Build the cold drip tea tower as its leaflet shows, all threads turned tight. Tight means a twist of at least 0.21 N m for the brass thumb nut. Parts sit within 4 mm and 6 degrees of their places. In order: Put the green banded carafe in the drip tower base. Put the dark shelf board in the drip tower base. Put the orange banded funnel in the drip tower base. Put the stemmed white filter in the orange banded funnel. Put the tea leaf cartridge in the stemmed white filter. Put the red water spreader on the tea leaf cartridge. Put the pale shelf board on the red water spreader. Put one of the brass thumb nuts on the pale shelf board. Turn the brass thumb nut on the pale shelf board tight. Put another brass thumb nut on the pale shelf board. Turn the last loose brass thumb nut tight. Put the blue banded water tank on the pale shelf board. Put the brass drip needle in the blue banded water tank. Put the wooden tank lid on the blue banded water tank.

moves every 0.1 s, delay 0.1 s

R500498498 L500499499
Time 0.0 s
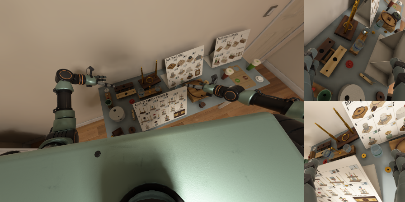C564 R569644349450561562586543528126t500425646i512574647m488574647e632563257 L422643356565567537569469435126t500575645i512426647m488426647e402614258

hold
hold
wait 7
B499497505
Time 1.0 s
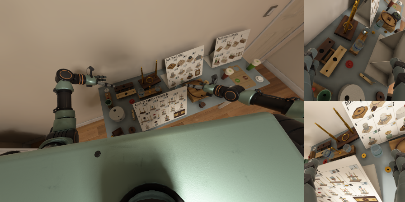C564 R569644349450561562586543528126t500425646i512574647m488574647e632563257 L422643356565567537569469435126t500575645i512426647m488426647e402614258

B497490517
B493479533
R502499498 B490469549
B488461561
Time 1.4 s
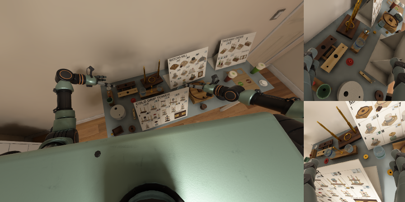C564 R570644349450561562586542527126t500425646i512574647m488574647e634563257 L423643356565567537569469435126t500575645i512426647m488426647e404614257

B488456569
B487454572
B487454572
B488459566
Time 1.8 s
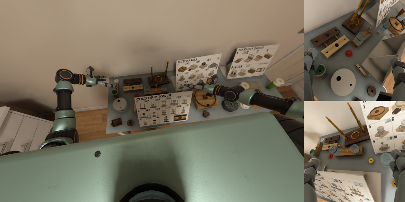C564 R569644350450561562586543528126t500425646i512574647m488574647e631563258 L422643356565567537569469435126t500575645i512426647m488426647e402614258

B490465556
B493475541
B495485525
hold
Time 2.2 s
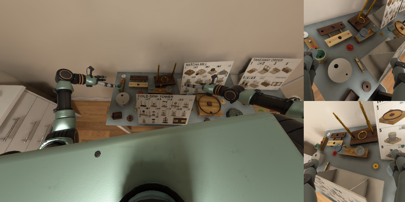C564 R568644350450561562586543527126t500425646i512574647m488574647e630563256 L421643356565567537569469435126t500575645i512426647m488426647e400614259

hold
hold
hold
R501499498
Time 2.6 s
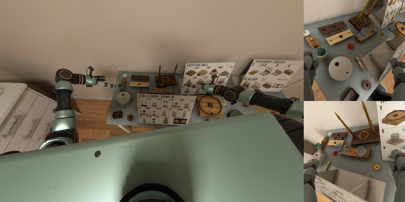C564 R569644350450561562586543528126t500425646i512574647m488574647e633563257 L422643356565567537569469435126t500575645i512426647m488426647e403614258

L502498498
hold
hold
hold
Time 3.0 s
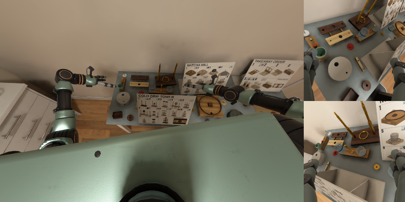C564 R569644349450561562586543527126t500425646i512574647m488574647e631563257 L422643356565567537569469435126t500575645i512426647m488426647e402614258

R502506501499501496500t500502500i500498500m500498500
R507515504497501493500t500511500i500489500m500489500
R512523507495502489500t500512500i500488500m500488500
R514527509494502487500t500510499i500489499m500489499
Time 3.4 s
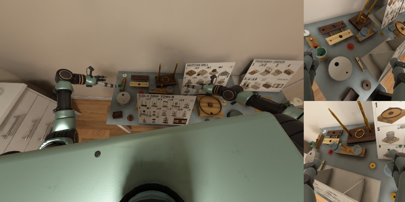C564 R571649351455565561589538526117t500432646i512566647m488566647e630572252 L422643356565567537569469435126t500575645i512426647m488426647e403614258

R515531511493503485500t500507499i500490499m500490499
R514533512493503485500t500506500i500489500m500489500
R514535512493504484500t500506500i500488500m500488500
R515535511493504484500t500506500i500495500m500495500
